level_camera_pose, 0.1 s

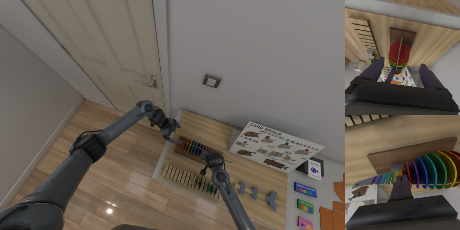R 220 885 103, 10 97 24, -93 0 37, 3. L 19 822 221, 49 85 -21, 38 1 92, 94. Base. Camera 1041, 0 92 39, 100 0 0
R555721276510597524407500537003 L505705305549585479538501592094 B500500500

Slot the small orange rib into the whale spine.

R555724276510597524407500537000
